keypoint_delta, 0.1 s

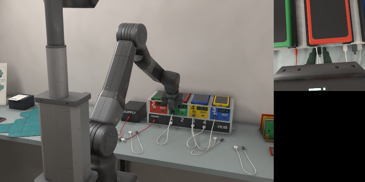R 204 540 1528, 13 90 41, 95 0 -30, 19. Base. Camera 641, 0 27 96, 100 -1 0

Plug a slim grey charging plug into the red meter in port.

R499499499494500503507500498 B500500500
